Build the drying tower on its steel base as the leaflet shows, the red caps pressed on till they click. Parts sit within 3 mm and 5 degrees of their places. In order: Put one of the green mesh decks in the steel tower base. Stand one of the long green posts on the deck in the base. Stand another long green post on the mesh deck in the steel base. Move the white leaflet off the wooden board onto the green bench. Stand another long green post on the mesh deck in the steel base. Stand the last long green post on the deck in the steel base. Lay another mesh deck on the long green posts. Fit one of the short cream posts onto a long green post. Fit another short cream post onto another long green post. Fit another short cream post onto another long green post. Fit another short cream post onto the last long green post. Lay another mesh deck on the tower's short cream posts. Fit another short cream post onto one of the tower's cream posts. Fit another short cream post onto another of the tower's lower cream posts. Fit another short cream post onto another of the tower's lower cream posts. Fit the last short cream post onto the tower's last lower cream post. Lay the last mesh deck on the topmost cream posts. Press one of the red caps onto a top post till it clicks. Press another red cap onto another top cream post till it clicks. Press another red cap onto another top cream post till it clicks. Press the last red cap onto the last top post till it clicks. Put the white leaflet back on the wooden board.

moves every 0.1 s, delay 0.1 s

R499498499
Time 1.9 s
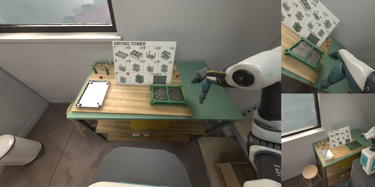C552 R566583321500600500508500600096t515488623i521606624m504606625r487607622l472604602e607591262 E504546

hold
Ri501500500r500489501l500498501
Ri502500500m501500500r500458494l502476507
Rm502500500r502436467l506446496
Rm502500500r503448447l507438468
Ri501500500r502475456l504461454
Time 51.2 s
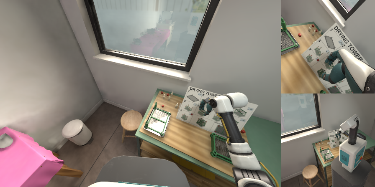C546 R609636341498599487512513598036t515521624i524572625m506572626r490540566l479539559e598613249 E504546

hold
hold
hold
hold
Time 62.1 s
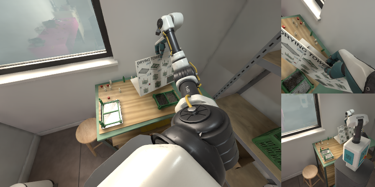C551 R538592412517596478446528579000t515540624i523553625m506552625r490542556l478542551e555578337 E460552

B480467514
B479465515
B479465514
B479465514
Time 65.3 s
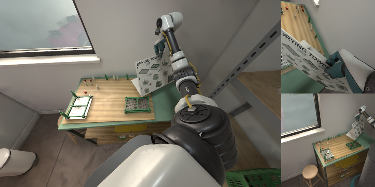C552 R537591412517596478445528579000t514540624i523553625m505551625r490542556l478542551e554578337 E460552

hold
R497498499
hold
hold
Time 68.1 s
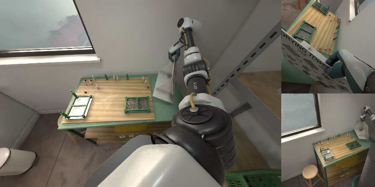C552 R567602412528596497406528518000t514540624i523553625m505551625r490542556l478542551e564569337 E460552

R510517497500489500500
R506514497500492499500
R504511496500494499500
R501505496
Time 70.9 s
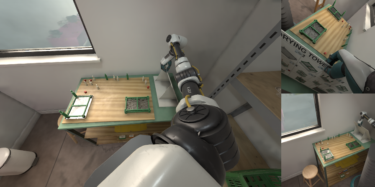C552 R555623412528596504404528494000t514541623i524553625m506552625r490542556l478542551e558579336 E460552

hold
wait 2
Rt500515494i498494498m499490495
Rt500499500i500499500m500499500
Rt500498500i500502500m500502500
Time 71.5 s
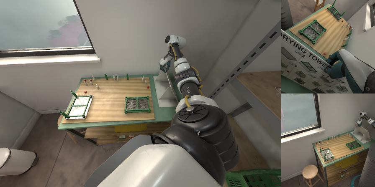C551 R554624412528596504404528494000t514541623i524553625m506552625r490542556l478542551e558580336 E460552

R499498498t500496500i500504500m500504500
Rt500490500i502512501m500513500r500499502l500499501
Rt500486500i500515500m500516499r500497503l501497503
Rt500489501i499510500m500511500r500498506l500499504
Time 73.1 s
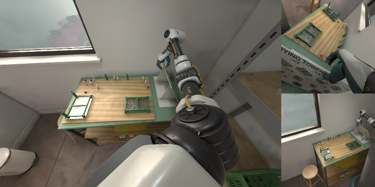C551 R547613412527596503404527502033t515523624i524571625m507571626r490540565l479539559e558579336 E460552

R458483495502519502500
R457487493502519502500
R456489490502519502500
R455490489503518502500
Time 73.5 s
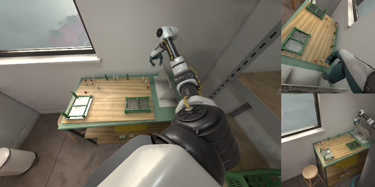C551 R531607410525597498407524527033t515523624i524571625m507571626r490540566l479539559e557583335 E460552

R455491489503518502500
R461493490502516502500
R470494492502512501500
R482495495501507500500
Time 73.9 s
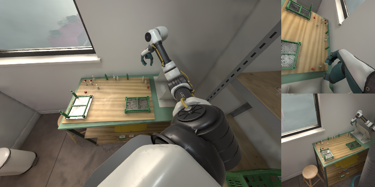C551 R514604407521598496416520550033t515523624i524571625m507571626r490540566l479539559e549590334 E460552

hold
hold
hold
R500498498
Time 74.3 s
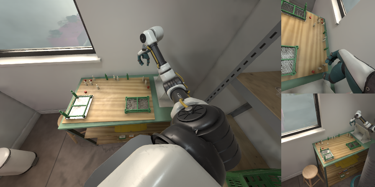C551 R509603406521598496419520555033t515523624i524571625m507571626r490540566l479539559e545592334 E460552

R499498498
R498498498
hold
hold
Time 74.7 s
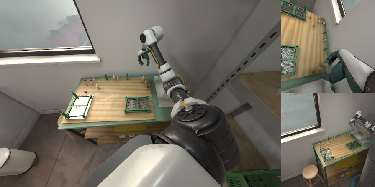C551 R509603406521598496419520555033t515523624i524571625m507571626r490540566l479539559e545592334 E460552

hold
B502501501
B507505504
B514510508
B521516512
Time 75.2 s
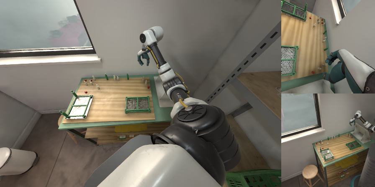C551 R509603406521598496419520555033t515523624i524571625m507571626r490540566l479539559e543592334 E460552

B527521516
B534525520
B539528523
B543532526
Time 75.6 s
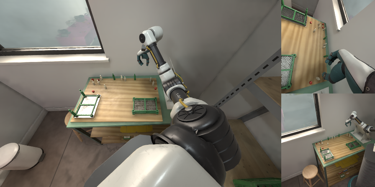C551 R508603406521598496419520555033t515523624i524571625m507571626r490540566l479539559e543592334 E460552

B544534527
B546536528
B547536528
B546534527
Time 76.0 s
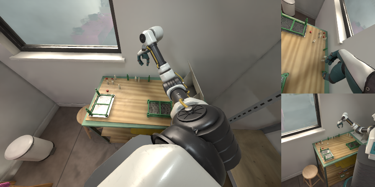C552 R509603406521598496419520555033t515523624i524571625m507571626r490540566l479539559e544592333 E460552

B545533527
B541531525
B536527521
B531524518
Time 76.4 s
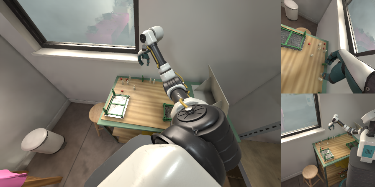C552 R510604406521598495419520555033t515523624i524571625m507571626r490540566l479539559e546592333 E460552

B525519515
B518513511
B511507507
hold
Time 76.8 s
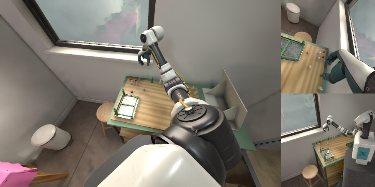C552 R510603406521598496419520555033t515523624i524571625m507571626r490540566l479539559e548592333 E460552

hold
hold
hold
hold
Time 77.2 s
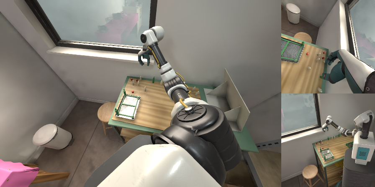C551 R510603406521598496419520555033t515523624i524571625m507571626r490540566l479539559e545592333 E460552

hold
hold
R500498499
hold
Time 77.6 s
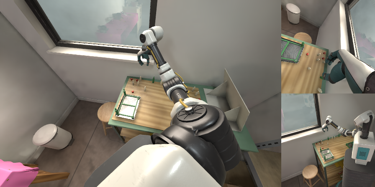C551 R509603406521598496419520555033t515523624i524571625m507571626r490540566l479539559e545592334 E460552

hold
hold
R499499498
R499505498e501506500
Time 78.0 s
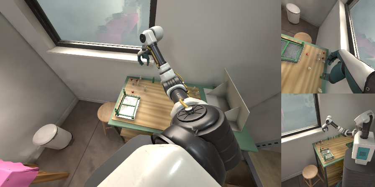C551 R509603406521598496419520555033t515523624i524571625m507571626r490540566l479539559e544592334 E460552

R500513498e502514500
R500522498e502522500
R500523499e502523501
R500520499e502522501
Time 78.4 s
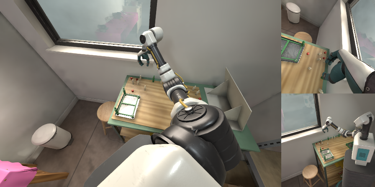C552 R509605406521598496419520555033t515523624i524571625m507571626r490540566l479539559e545592333 E460552

R500513499e502518502
R500504498
hold
R500496498
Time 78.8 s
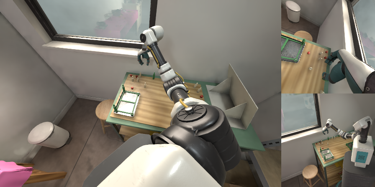C552 R510603405521598496419520555033t515523624i524571625m507571626r490540566l479539559e546592333 E460552

hold
hold
hold
R504502502500504501500
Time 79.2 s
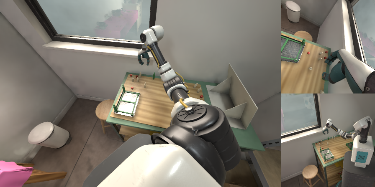C552 R510603405521598496419520555033t515523624i524571625m507571626r490540566l479539559e546592333 E460552

R508505505500509501500
R515510510501514502500
R519513513501517502500
R524516515501519502500
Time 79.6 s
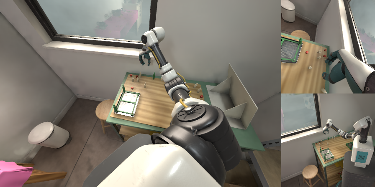C552 R513606408519598494425519563033t515523624i524571625m507571626r490540566l479539559e548592332 E460552

R526517517502520503500
R529519517502520503500
R531519517502520502500
R533519516502520502500
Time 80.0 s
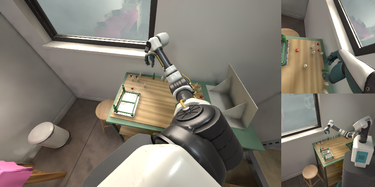C552 R523613415513599491444515582033t515523624i524571625m507571626r490540566l479539559e555592330 E460552

R535519515503519502500
R538519513503519501500
R540519511503520501500
R542519509503520501500
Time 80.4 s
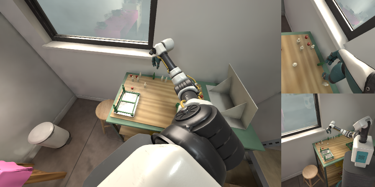C552 R537622421508599490468512594033t515523624i524571625m507571626r490540566l479539559e561592328 E460552

R544518508503520501500
R545518505503520501500
R546517502503520501500
R548516499503520501500
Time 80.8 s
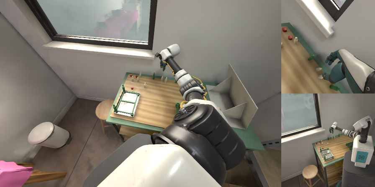C552 R554630425503600492496508600033t515523624i524571625m507571626r490540566l479539559e568591325 E460552

R549515497503519501500
R548514495503519500500
R548514493503520500500
R545514491504520500500
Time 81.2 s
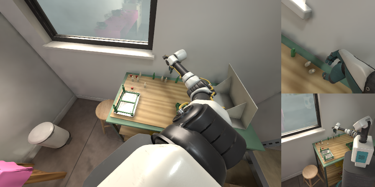C552 R574637425500600495523504597033t515523624i524571625m507571626r490540566l479539559e576588322 E460552

R541513490503518499500
R531512490502513499500
R521509493501508500500
R510505495501504500500
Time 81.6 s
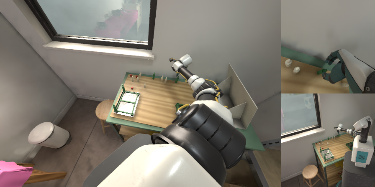C552 R590643422500600499546501589033t515523624i524571625m507571626r490540566l479539559e580587318 E460552

R503501497
hold
hold
hold
R498507498
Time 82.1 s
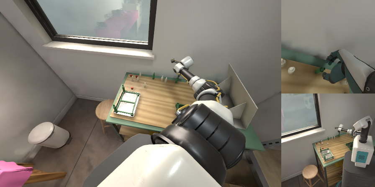C552 R593645421500600500549500587033t515523624i524571625m507571626r490540566l479539559e581587318 E460552

R498517497
R498527497
R499531498500500499500m500499500
R498529498t501505499i500498500m500497499
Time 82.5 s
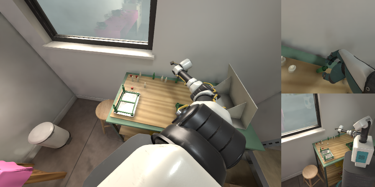C552 R593651421499600500549500587033t515523624i524571625m507571626r490540566l479539559e577591318 E460552

R498522498t500505500i500496500m500495500
R499513497i500496500m500495500
R499507497i500496500m500495500
Rt500503500i500496500m500495500
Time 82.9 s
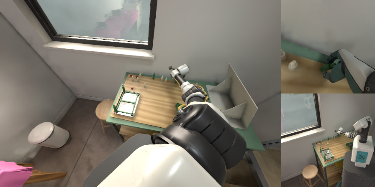C552 R593662421500600500549500587025t515527624i524567625m507566625r490540566l479539559e569596320 E460552

R499499498t500504500i500496500m500495500
Rt500504500i500496500m500495500
Rt500504500i500495500m500495500
Rt500499500m500500499
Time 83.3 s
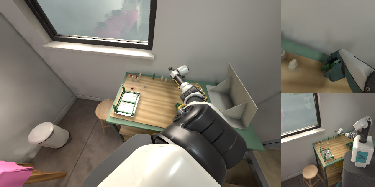C552 R593663421500600500549500587016t515530624i524563625m507561626r490540566l479539559e568597320 E460552

Ri500495500m500500499
Rt500505499i500499500m500497499
Rt501512497i499497499m499493498r500501498l500501498
Rt501513497r500500497l500500497
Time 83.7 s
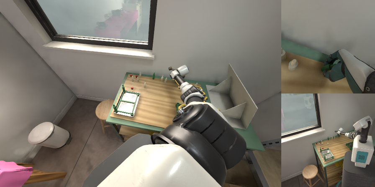C552 R593663421500600500549500587015t515529625i524559626m507560625r490540566l479539559e568597320 E460552

R498494497t501513496i499495498m499493497l501500497
R495488496r500500497l501500497
R486483493500499500500r500500497
R473483488500498500500t500511497l500500498
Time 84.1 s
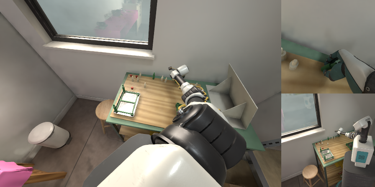C552 R592662421500600500549500587012t516532624i524560625m506559625r491540562l479539556e571597319 E460552

R460486483500497500500t500512497i499494498m500493497r500500497l500500498
R452487479499496500500t500513496i498493498m500492497l500500498
R449487478499496500500t501515495i498492497m500491496r500501497l500501498
R447487478500496500500t501516495
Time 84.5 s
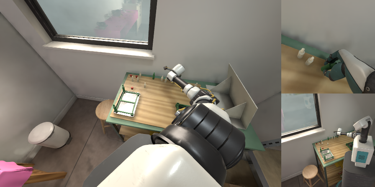C552 R578656415501600500545500589012t515533624i524560625m506559625r491540559l479539553e579596313 E460552

R447488478500496501500l500501499
R447488478499496501500r499501499l500501499
R447488478499495501500
R447489477500495500500
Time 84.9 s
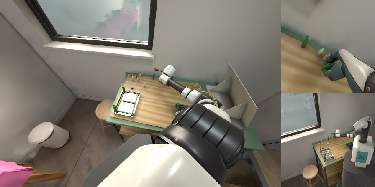C552 R557652406501600500540500591012t515533624i524560625m506559625r491541557l479541552e580599309 E460552

R448491476500496500500t500516495r500502499l500501499
R448493476499496500500
R447494476499496500500
R447496476500496500500t500513496i499494498m500492497
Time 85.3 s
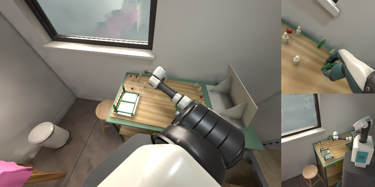C552 R537649397501600500535500594012t515533624i523560625m506559625r490543556l478542551e570610305 E460552

R447497476500496500500
R447498476500496500500
R448499477500496500500
R450502477499496500500
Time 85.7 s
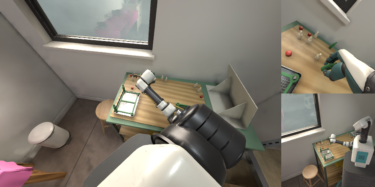C552 R516648388501600500530500596012t515532624i524560625m506559626r490543556l478542551e550622299 E460552

R456504480499496500500
R467505484
R480504490
R491502495500499501500
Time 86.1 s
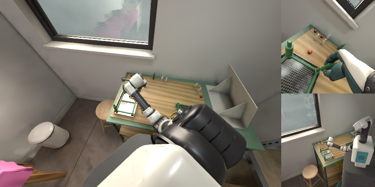C552 R498649381501600499525500597012t515532624i524560625m506559626r490543556l478542551e531627292 E460552

hold
hold
hold
hold
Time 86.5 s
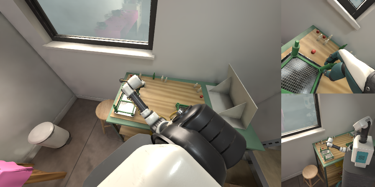C552 R496650380500600499524501597012t515532624i524560625m506559626r490543556l478542551e529628290 E460552

hold
R500499499
hold
R500499500
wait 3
R500499499501500499500
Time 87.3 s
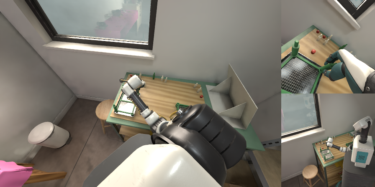C552 R496650380500600499524501597012t515532624i524560625m506559626r490543556l478542551e529628291 E460552

R501501499t499513496m500491496
R501503498501500499500
R500503499
R499503499
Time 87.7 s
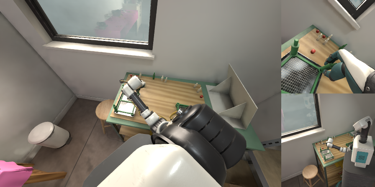C552 R497652380501600500524499597012t515532624i524560625m507559626r490543556l478542551e529628290 E460552

R500503499
R500504499
R500504499
R499504499t499514496i499493498m499490495
